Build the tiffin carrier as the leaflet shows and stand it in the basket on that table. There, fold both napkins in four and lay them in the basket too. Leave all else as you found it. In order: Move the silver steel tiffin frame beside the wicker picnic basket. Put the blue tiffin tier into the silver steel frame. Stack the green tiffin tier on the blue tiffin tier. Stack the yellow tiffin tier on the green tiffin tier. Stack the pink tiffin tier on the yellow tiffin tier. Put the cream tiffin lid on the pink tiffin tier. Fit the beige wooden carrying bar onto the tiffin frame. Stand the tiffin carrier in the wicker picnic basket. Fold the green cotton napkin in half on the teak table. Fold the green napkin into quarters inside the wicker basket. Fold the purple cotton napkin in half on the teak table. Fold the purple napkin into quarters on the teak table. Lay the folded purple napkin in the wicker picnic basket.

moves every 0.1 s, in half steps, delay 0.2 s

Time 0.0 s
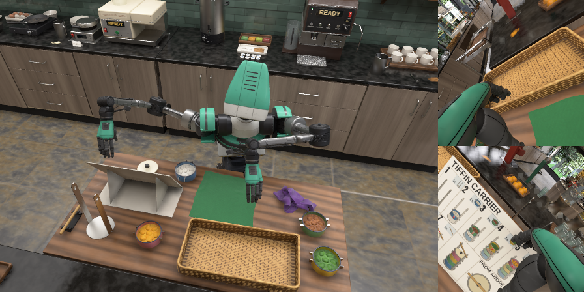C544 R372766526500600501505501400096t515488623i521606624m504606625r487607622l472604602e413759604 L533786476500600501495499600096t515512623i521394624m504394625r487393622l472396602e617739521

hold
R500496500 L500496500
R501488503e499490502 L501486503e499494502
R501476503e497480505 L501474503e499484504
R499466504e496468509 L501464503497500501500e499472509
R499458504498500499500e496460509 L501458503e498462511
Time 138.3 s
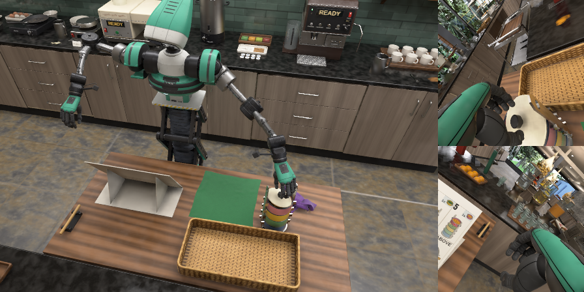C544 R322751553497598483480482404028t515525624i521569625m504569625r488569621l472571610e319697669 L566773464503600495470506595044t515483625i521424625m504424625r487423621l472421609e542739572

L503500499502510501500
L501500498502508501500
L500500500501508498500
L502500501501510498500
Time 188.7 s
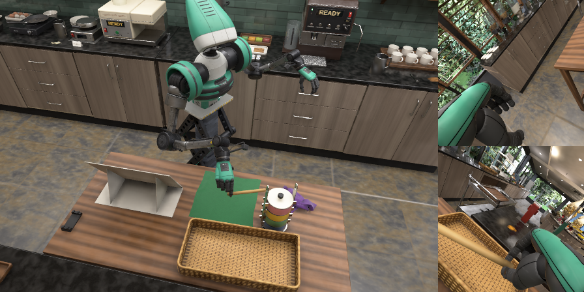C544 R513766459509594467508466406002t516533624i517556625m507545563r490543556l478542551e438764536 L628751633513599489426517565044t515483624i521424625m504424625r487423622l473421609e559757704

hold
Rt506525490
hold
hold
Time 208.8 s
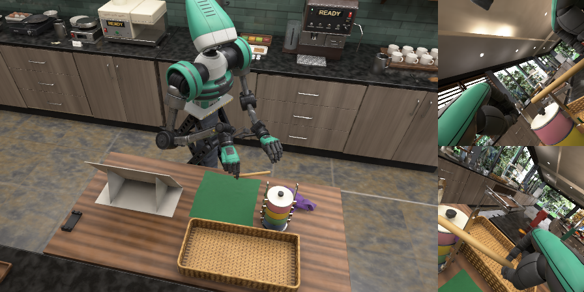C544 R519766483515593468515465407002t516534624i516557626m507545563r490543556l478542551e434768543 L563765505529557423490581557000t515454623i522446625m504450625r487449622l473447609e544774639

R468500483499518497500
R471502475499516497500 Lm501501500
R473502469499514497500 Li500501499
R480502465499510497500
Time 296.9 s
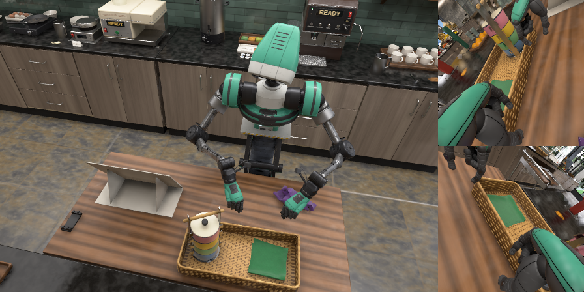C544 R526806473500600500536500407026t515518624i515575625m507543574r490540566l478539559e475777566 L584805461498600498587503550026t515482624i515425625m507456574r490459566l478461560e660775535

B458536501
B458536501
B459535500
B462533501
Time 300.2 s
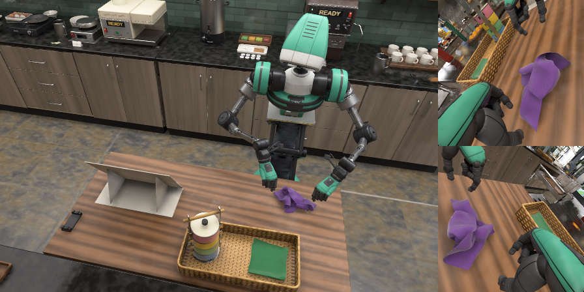C544 R565806502500600500537500407026t515518624i515575625m507543574r490540566l478539559e513777595 L624815490498600499586503551026t515482624i515425625m507456574r490459566l478461560e698777567

L497506505503460499500t500496500i500505500
L495508504501458498500
L495508504500458500500t500497500i500503500
L495506504500458500500i500504499
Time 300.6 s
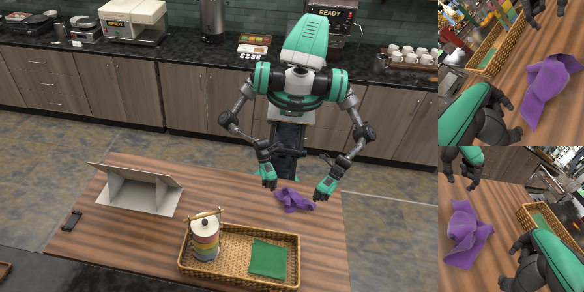C544 R565806502500600500537500407026t515518624i515575625m507543574r490540566l478539559e513777595 L624816490498600500570501571017t515476624i515431625m507456574r490459566l478461560e698779569

L495506504501456498500t501489498i502512497m500500498r500500498l501500498
L495506504501456498500t500499500i500501500m499500500r500501500l501500500
L495506504501458498500t501492498i501507498m500500499r500500499l500500499
L495508504501458498500t499504501i498494502m500500501r500500501l500500501
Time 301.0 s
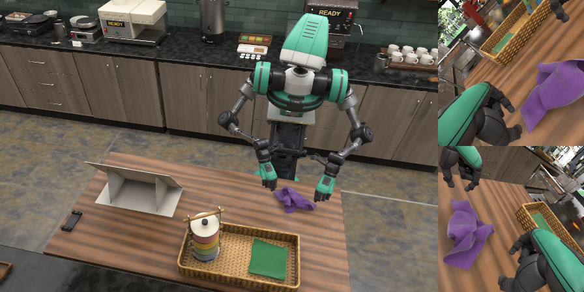C544 R565806502500600500537500407026t515518624i515575625m507543574r490540566l478539559e513777595 L623817491499600500545500589006t516470623i516440624m507456573r490459565l479461559e695783571

L495508504503458499500i499495501m500500501
L495508504503458499500
L496506502501460498500
L498506503501466498500
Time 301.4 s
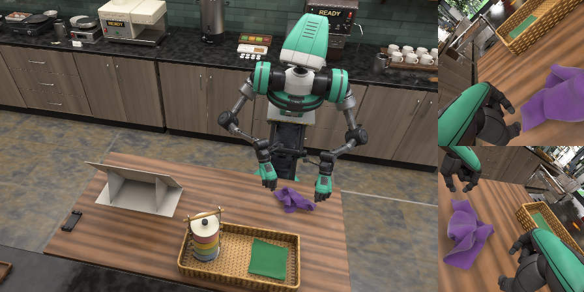C544 R565806502500600500537500407026t515518624i515575625m507543574r490540566l478539559e513777595 L622819492499600501516499599010t515471624i515435625m506456574r490460566l479461560e688787572

L498504503501474498500
L499502502500486500500
hold
hold
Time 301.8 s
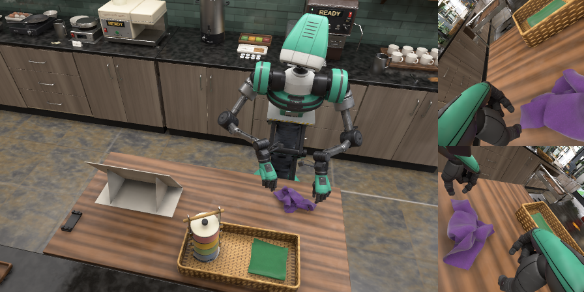C544 R565806502500600500537500407026t515518624i515575625m507543574r490540566l478539559e513777595 L621820493499600502493498600012t515473624i515434625m506456574r490460566l479461560e683789572

L500502500
L495520497
L491542496
L491552496
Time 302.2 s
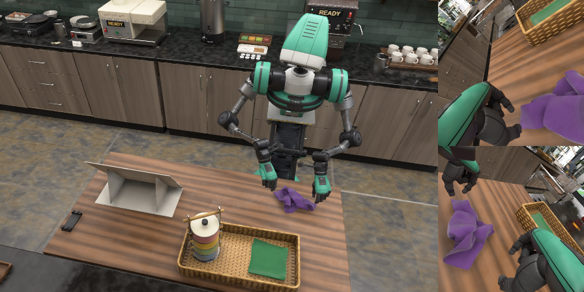C544 R565806502500600500537500407026t515518624i515575625m507543574r490540566l478539559e513777595 L621822492499600502493498600012t515473624i515434625m506456574r490460566l479461560e683789572

L492548497
L494532498
L497518501
L500510500
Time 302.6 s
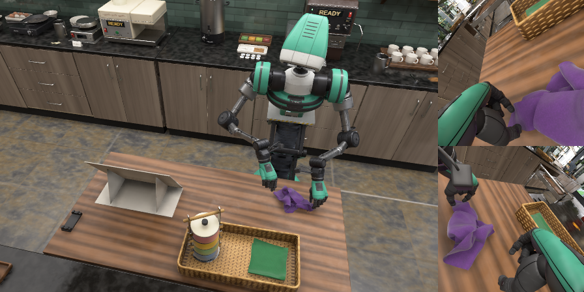C544 R565806502500600500537500407026t515518624i515575625m507543574r490540566l478539559e513777596 L619831491499600502493498600012t515473624i515434625m506456574r490460566l479461560e681791573

L501512503
L501512503501500498500
hold
hold
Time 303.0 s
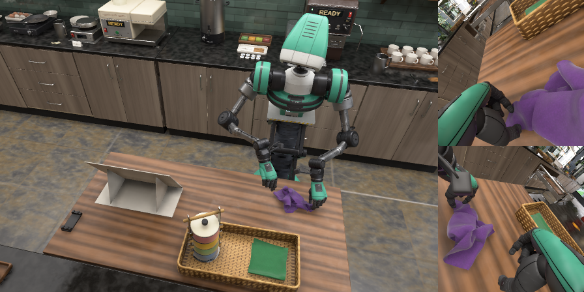C544 R565806503500600500537500407026t515518624i515575625m507543574r490540566l478539559e513777596 L619831491499600501493499600012t515472624i515434625m506456574r490460566l479461560e681791573

Lt500495500i500503500
L502510501
hold
Lt500494500i500504500
hold
Lt501494499i501504500
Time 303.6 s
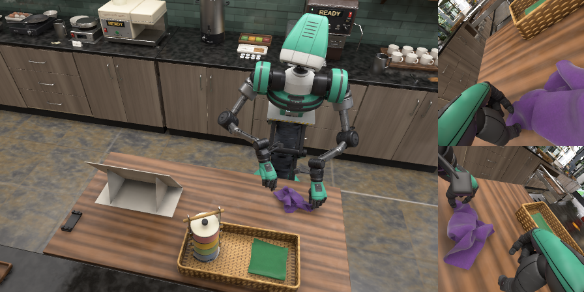C544 R565806503500600500537500407026t515518624i515575625m507543574r490540566l478539559e513777596 L619831491500600501493499600009t514471625i515436625m506457574r490460566l479461560e681791573

Lt501492499i501504500
L503510499i501504500
Li500504500
Lt500495500i500504500
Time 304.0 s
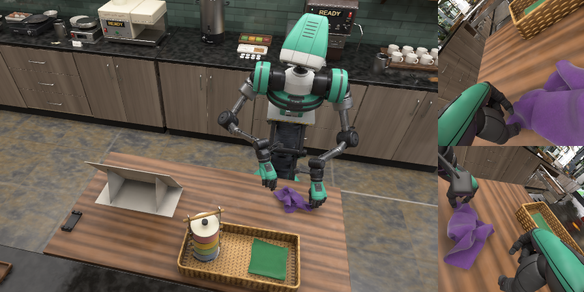C544 R565806503500600500537500407026t515518624i515575625m507543574r490540566l478539559e513777596 L619831491500600501493498600003t515466625i516440625m506457574r490460566l479461560e681791573

Lt500496500i500504500
L502512504t500496500i501505500
L502512504t500495500i501506500
Lt500494500i501506499
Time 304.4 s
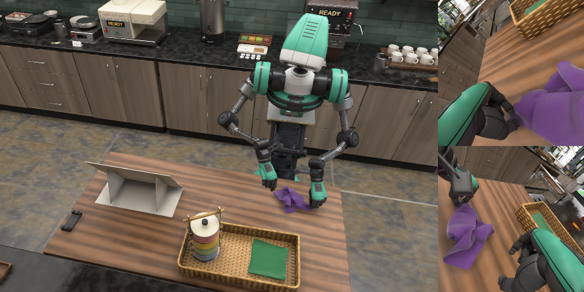C544 R565806503500600500537500407026t515518624i515575625m507543574r490540566l478539559e513777595 L619831491500600501493499600000t515461625i516443626m506457574r490460566l479461560e681791573

Lt500494499i501508498
Lt500495499i500504499
Lt501491496i502512496m500500499r500500499l500500499
L503512502t502483493i504520492m500500497r500500497l500500497
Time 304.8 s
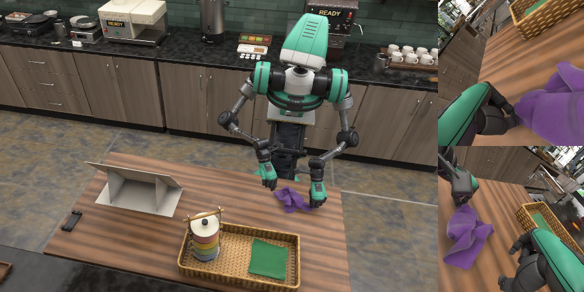C544 R565806503500600500537500407026t515518624i515575625m507543574r490540566l478539559e513777596 L619831491500600501493499600000t515459625i516444627m506457574r490460566l479461560e681791573

Lt503478490i505525489l501500497
L502510504m500500497r500500497
Lm500500497r500500497l501499498
Lm500500497l500500498
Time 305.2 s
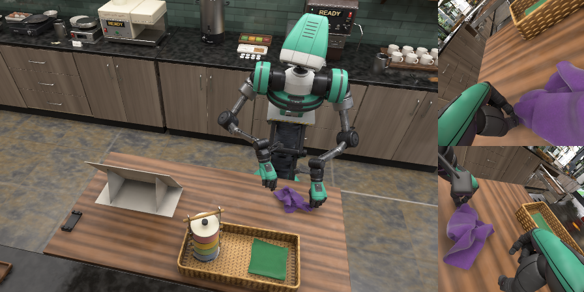C544 R565806503500600500537500407026t515518624i515575625m507543574r490540566l478539559e513777596 L619831491500600501493499600000t515459625i516446626m506456571r490460563l479461557e681791573

Lm500500497r500500497l500500498
Lm500500497r500500497l500500498
Lm500500497l500499498
L503500502m500500497r500499498l500499498
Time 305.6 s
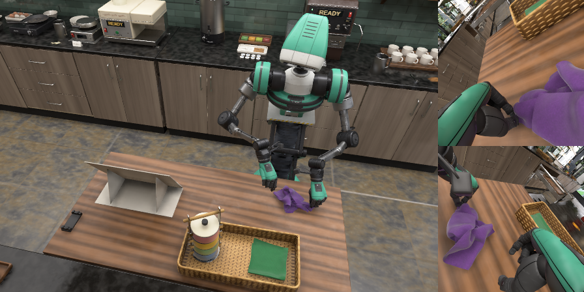C544 R565806503500600500537500407026t515518624i515575625m507543574r490540566l478539559e513777595 L619831491500600501493499600000t515459625i516446626m506456567r490460559l479460554e681791573

L503480502m500500497l500499498
L502462501m500499498r499499498
L500454500m500499498
L499466502r499499499l500499499
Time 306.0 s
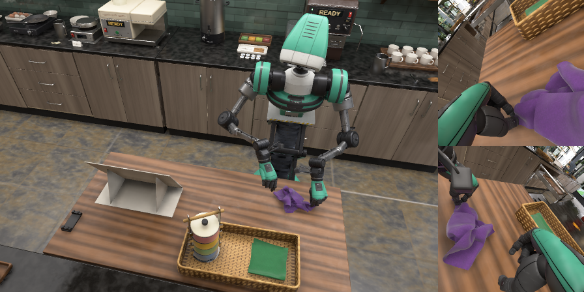C544 R565806502500600500537500407026t515518624i515575625m507543574r490540566l478539559e513777595 L619827491500600502493498600000t515459625i516446626m506456564r490459557l479459552e681790573

L500482500r500498499
hold
hold
hold
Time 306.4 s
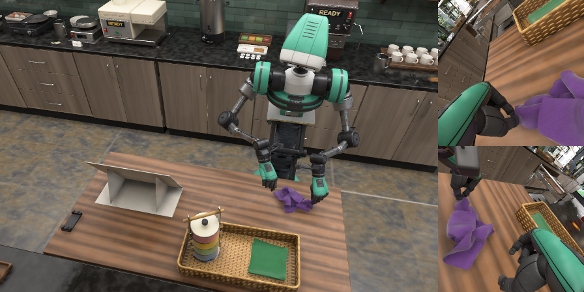C544 R565806502500600500537500407026t515518624i515575625m507543574r490540566l478539559e513777596 L619823491500600502493498600000t515459625i516446626m506455563r490457556l478458551e681790572

hold
L501476498
L504450498
L505434496
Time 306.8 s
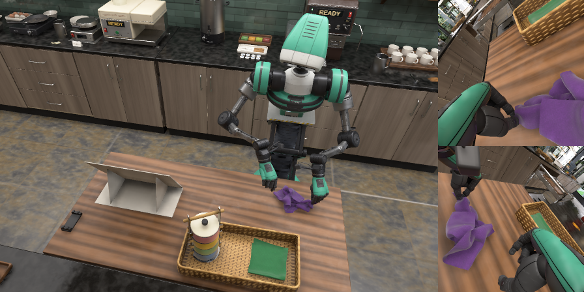C544 R565806502500600500537500407026t515518624i515575625m507543574r490540566l478539559e513777596 L619821491500600502493498600000t515459625i516446626m506455563r490457556l478458551e681789571

L504434498
L504438498
L504448498
L503470499
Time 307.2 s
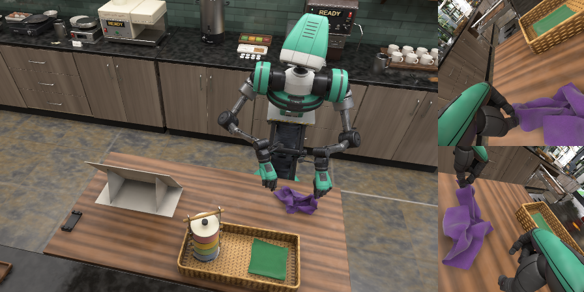C544 R565806502500600500537500407026t515518624i515575625m507543574r490540566l478539559e513777595 L620808491500600502493498600000t515459625i516446626m506455563r490457556l478458551e681787568

hold
L500498500
hold
hold
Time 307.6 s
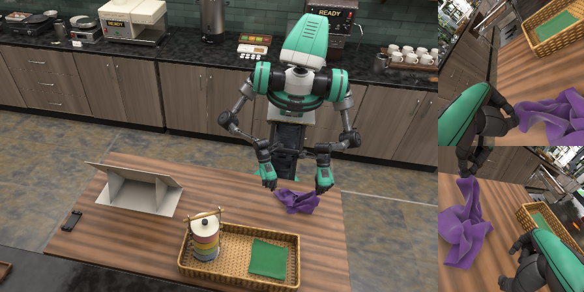C544 R565806502500600500537500407026t515518624i515575625m507543574r490540566l478539559e513777595 L621804490500600502493498600000t515459625i516446626m506455563r490457556l478458551e680786566

hold
hold
hold
hold
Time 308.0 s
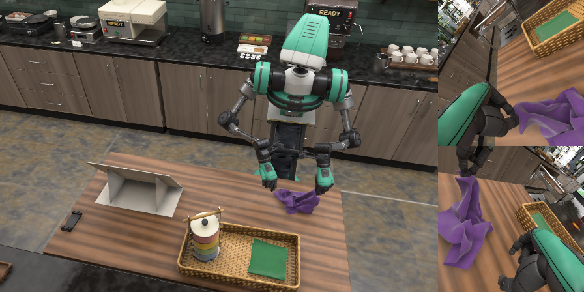C544 R565806502500600500537500407026t515518624i515575625m507543574r490540566l478539559e513777595 L621804490500600502493498600000t515459625i516446626m506455563r490457556l478458551e680786566

hold
R487490505500502500500 L497476501
R472478510497506501500 L489450502499502502500e496484481
R455466516496510499500 L467432506493508503500
R445460521496512499500 L442430511491516503500
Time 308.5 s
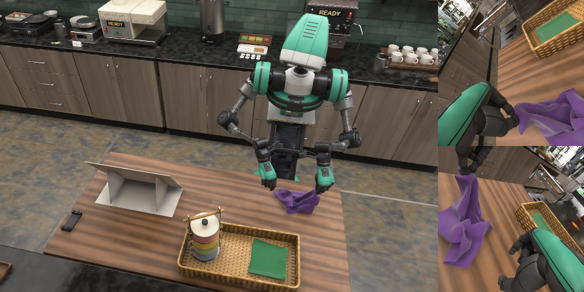C544 R563804503500600499535499406026t515518624i515575625m507543574r490540566l478539559e512777597 L620799490499600501494499600000t515459625i516446626m506455563r490457556l478458551e679784564

R437454525497514501500 L422430515491520503500
R434452525497514501500 L417432516489522505500
R435452528496514499500 L415434515488522507500
R435452531496514499500 L415436515487524505500
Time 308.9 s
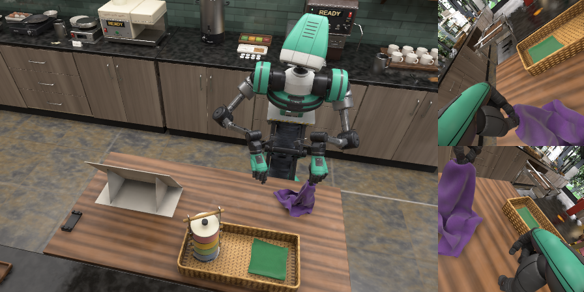C544 R550795508500600496526496403026t515518624i515575625m507543574r490540566l478539559e504774604 L605785493497600494506506600000t515459625i516446626m506455563r490457556l478458551e672781559

R439450533497514501500 L415434515487524505500e458472474
R438452535497514501500 L415434515487522505500e469458467
R439452536497514498500 L415434515488522507500e478446461
R438452538496512499500 L415434515488524507500e485432458
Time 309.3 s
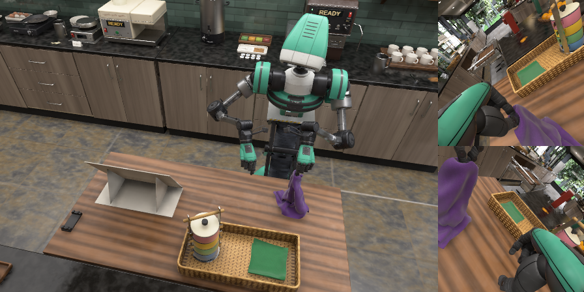C544 R537785515499600493516493402026t515518624i515575625m507543574r490540566l478539559e496769612 L587771496491599486522515596000t515459625i516446626m506455563r490457556l478458551e663774553

R440452539497512501500 L417434516488524507500e480434465
R440452542497514501500 L418434514487522508500e465448476
R442454545498514499500 L417434516487522508500
R441454547496514499500e470438569 L415434515488524507500
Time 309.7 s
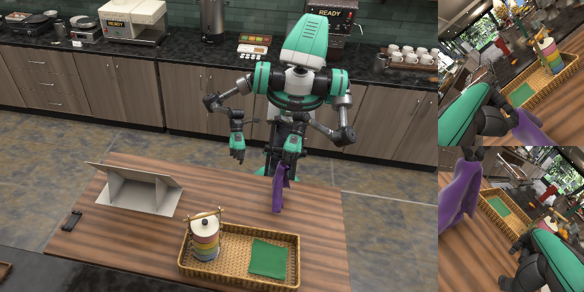C544 R524775523499599490506490401026t515518624i515575625m507543574r490540566l478539559e489761624 L569758498485597480537525590000t515459625i516446626m506455563r490457556l478458551e658761546

R443454548496514499500 L415434515487524505500
R447454549497512501500 L417434516486522507500
R450454548497510501500 L417434516486522507500e456448497
R448456552497512501500 L416434513488522507500e470426491
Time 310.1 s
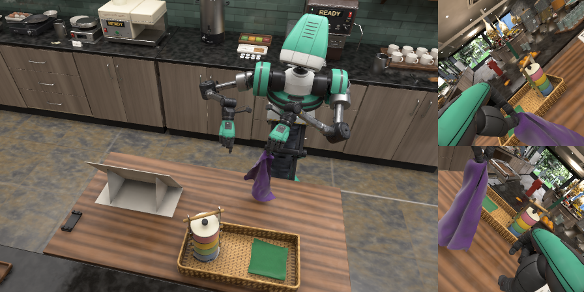C544 R513766533499599487496487401026t515518624i515575625m507543574r490540566l478539559e484749638 L551744502477594474550534580000t514459625i516446626m506455563r490457556l478458551e646753545

R446460555498514499500 L417434511488522507500t503478491e478410490
R447462556498512499500 L416436513487524508500e479408495
R454464553498512499500 L421436514487522508500e473408504
R460466548498510499500 L426438513488520507500e472414512
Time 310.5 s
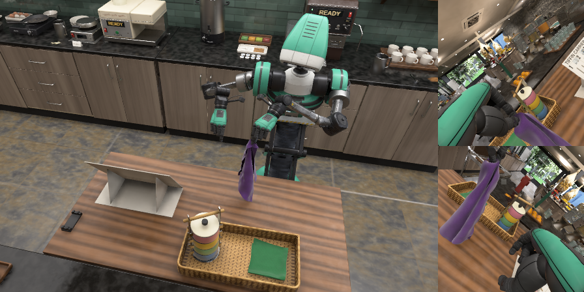C544 R502757543498599484488484402026t515518624i515575625m507543574r490540566l478539559e488760644 L533731504469590470561543567000t514459625i516446626m506455563r490457556l478458551e640736544

R467474538500508500500 L443450509491516506500e475434515
R478482526500506500500 L459464506494512505500e484452513
R489492512 L479482503495508504500e491472506
R498498503 Le497494501
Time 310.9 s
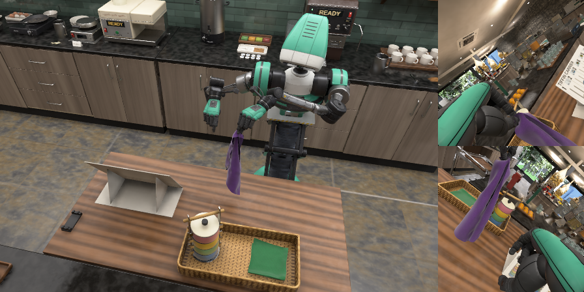C544 R495751551497598483482482403026t515518624i515575625m507543574r490540566l478539559e491764646 L520720507462587469566549556000t514459625i516446626m506455563r490457556l478458551e634721547

L502500497
hold
hold
hold
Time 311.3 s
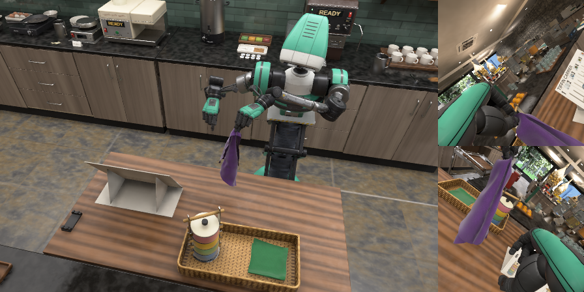C544 R495751552497598483482483403026t515518624i515575625m507543574r490540566l478539559e491764646 L519720507461587468567550555000t514459625i516446626m506455563r490457556l478458551e634720547

hold
hold
Le487522501
Le481542504
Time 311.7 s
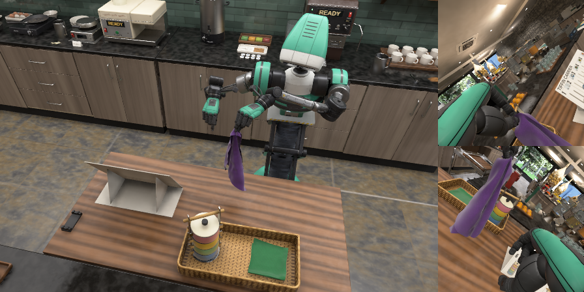C544 R495751552497598483481483403026t515518624i515575625m507543574r490540566l478539559e491764646 L519720507461586468567550555000t514459625i516446626m506455563r490457556l478458551e634720547

Le473552508
Le470548511
Le467548516
L500500500e472540517
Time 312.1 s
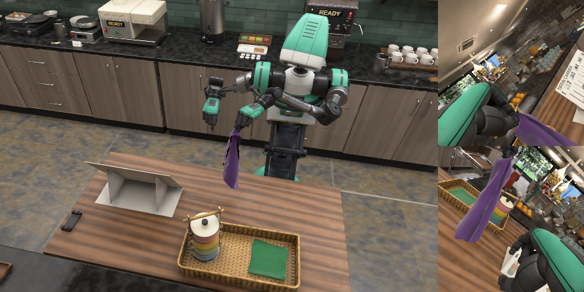C544 R495751552497598483481483403026t515518624i515575625m507543574r490540566l478539559e491764646 L519720507461587468567550555000t514459625i516446626m506455563r490457556l478458551e629730548

Le480522511
hold
L500500500500498500500
hold
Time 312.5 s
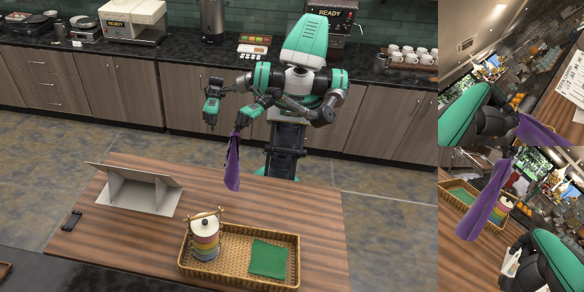C544 R495751552497598483481483403026t515518624i515575625m507543574r490540566l478539559e491764646 L519720507461587468567550555000t514459625i516446626m506455563r490457556l478458551e625735551

hold
hold
hold
hold
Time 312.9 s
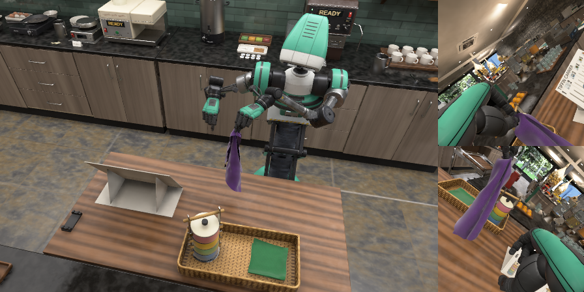C544 R495751552497598483481483403026t515518624i515575625m507543574r490540566l478539559e491764646 L519720507461587468567550555000t514459625i516446626m506455563r490457556l478458551e625735551

hold
hold
hold
hold
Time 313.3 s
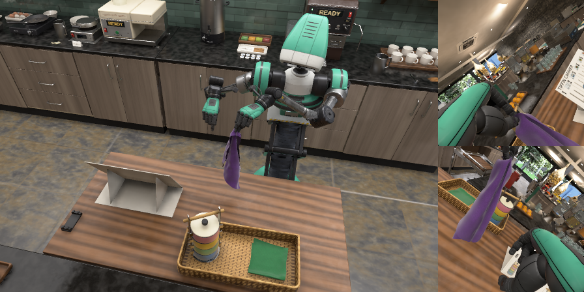C544 R495751552497598483481483403026t515518624i515575625m507543574r490540566l478539559e491764646 L519720507461587468567550555000t514459625i516446626m506455563r490457556l478458551e625735551

hold
hold
hold
hold
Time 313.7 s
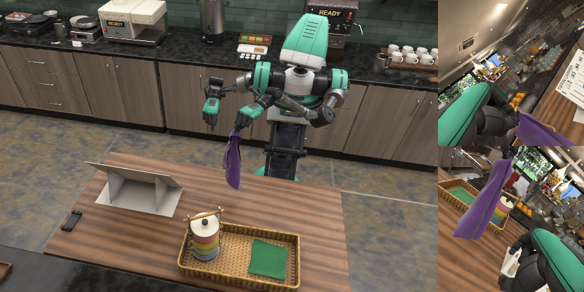C544 R495751552497598483481483403026t515518624i515575625m507543574r490540566l478539559e491764646 L519720507461587468567550555000t514459625i516446626m506455563r490457556l478458551e625735551

hold
hold
hold
hold
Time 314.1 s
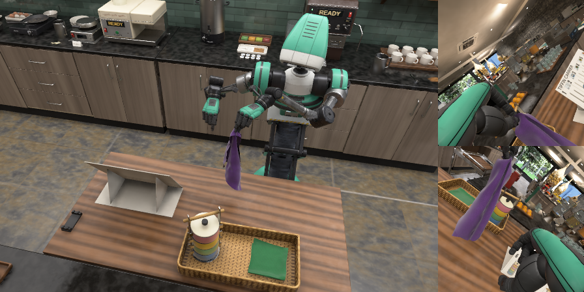C544 R495751552497598483481483403026t515518624i515575625m507543574r490540566l478539559e491764646 L519720507461587468567550555000t514459625i516446626m506455563r490457556l478458551e625735551

hold
hold
hold
hold
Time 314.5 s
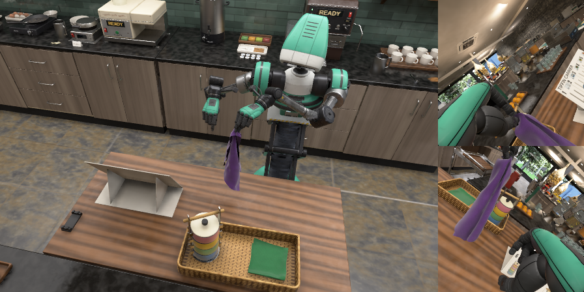C544 R495751552497598483481483403026t515518624i515575625m507543574r490540566l478539559e491764646 L519720507461587468567550555000t514459625i516446626m506455563r490457556l478458551e625735551

hold
hold
hold
hold
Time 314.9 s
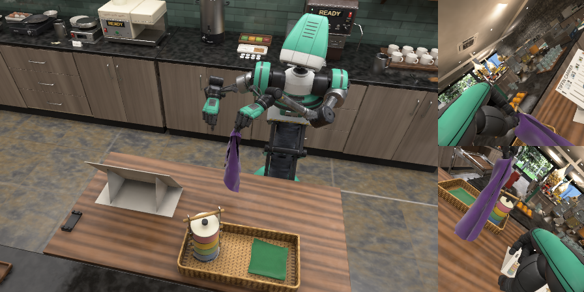C544 R495751552497598483481483403026t515518624i515575625m507543574r490540566l478539559e491764646 L519720507461587468567550555000t514459625i516446626m506455563r490457556l478458551e625735551

hold
hold
hold
hold
